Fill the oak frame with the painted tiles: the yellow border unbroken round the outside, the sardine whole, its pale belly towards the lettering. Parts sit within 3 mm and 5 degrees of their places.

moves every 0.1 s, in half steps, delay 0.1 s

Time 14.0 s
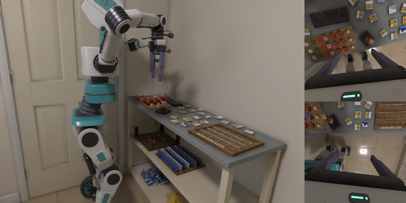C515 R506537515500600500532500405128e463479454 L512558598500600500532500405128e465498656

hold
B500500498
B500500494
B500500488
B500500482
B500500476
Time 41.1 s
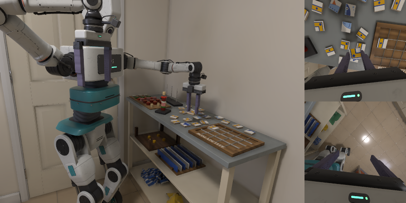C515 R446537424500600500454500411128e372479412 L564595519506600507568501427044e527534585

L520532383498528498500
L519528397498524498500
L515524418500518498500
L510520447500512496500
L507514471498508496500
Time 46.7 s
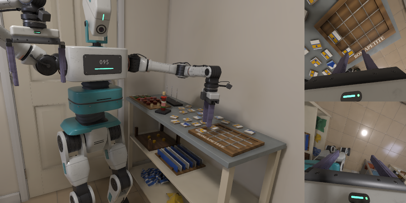C515 R405537411500600500421500439128e333479431 L574596477500600500501500400054e551535548

B556500500
L500500498 B561500500
R500500500 B564500501
B566500501
B565500501
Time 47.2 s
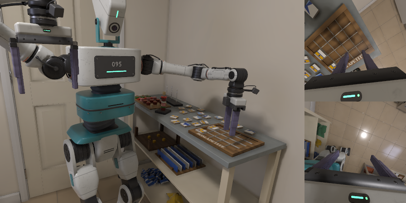C515 R425537385500600500421500439128e353479406 L594596452500600500501500400054e571535523

B564500500
B561500500
B556500500
B550500501
B543500501
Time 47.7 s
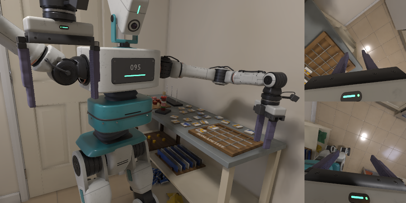C515 R447537357500600500421500439128e375479378 L615596424500600500501500400054e592535495

B535500500
B526500500
B516500500
B506500500
B501500505
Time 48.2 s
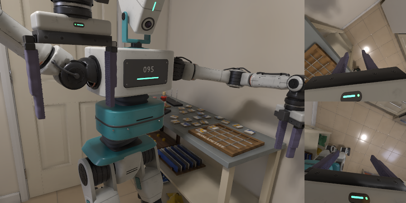C515 R458537343500600500421500438128e386479364 L626596410500600501501501400054e603535481

B499500515
B500500527
L502502502 B500500537
R502500500 B501500547
L500500502 B501500555
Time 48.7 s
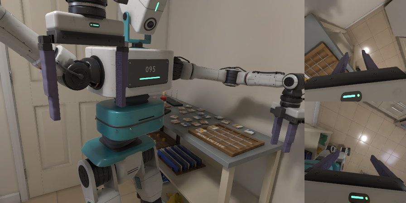C515 R468537342500600500427500431128e397479355 L630596425500600500511500401054e599535497

R502500500 L500500502 B500500562
B500500568
B500500573
B500500575
B500500576
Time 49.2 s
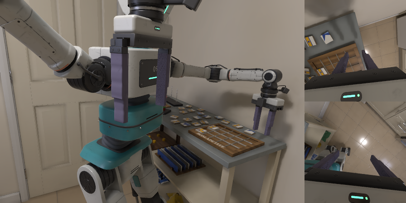C515 R494537345500600500445500416128e419479341 L632596463500600500533500406054e587535523

B500500575
B500500572
B500500567
R500500500 B500500562
B500500555
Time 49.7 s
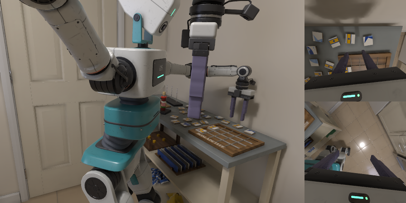C515 R523537356500600500471500404128e453479331 L622596508500600500558500419054e562535553

B500500546
B500500536
L500500498 B500500525
R498500498 B500500514
L502500496
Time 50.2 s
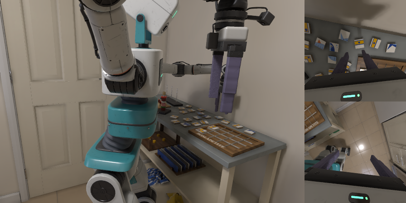C515 R539537366500600500487500401128e473479330 L611596532500600500571500430054e545535566

hold
hold
L500500502
hold
hold
hold
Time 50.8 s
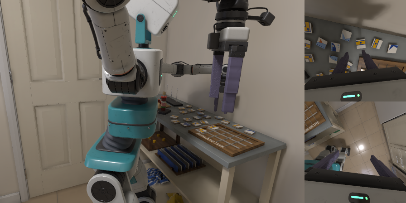C515 R539537366500600500488500401128e474479330 L611596532500600500571500430054e544535566

L512514499
L526530495
L538544494
L540546494
L530536495
